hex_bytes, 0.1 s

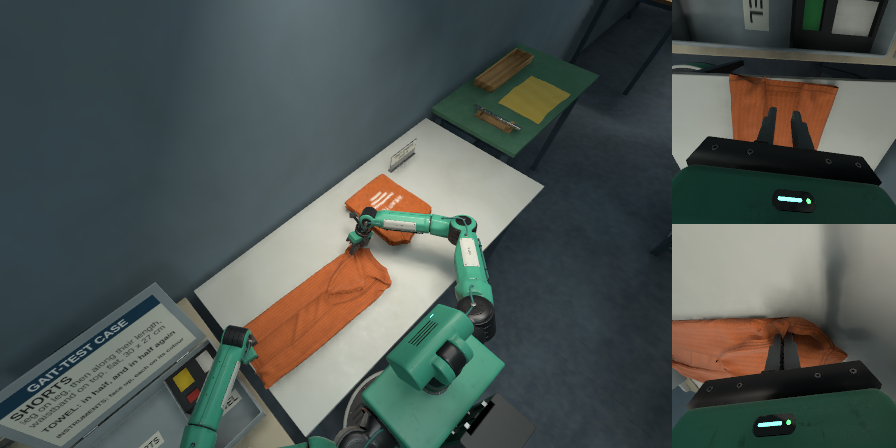R 18 1414 814, -32 91 -26, 71 41 56, 3. L -364 1296 346, -7 99 7, -59 -10 80, 22. Base. Camera 2240, -3 82 56, 100 4 0

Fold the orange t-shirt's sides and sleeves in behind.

7F58117FB8627F37F7FFF800800800800800800CC6800800800
